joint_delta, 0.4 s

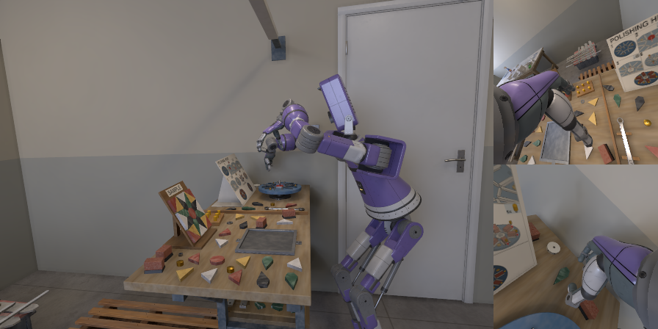R joints 48 96 -20 98 59 -94 97, 391 -609 137, 0 0 -100, -4 -100 0, 33, tips 15 14 109, 15 80 111, 6 44 74, -10 41 66. L joints 133 4 -62 92 66 -115 77, 479 -80 343, 0 0 -100, -100 0 0, 96, tips 15 12 123, 21 -106 124, 4 -106 125, -13 -107 122. Torso joints 394. Base. Camera 786 1340 480, -13 -98 -15, -99 13 -5

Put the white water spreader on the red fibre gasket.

R500500501502499498501501t500500500i500500500m500500500r500500500 L499502501502501500500500 B495475510
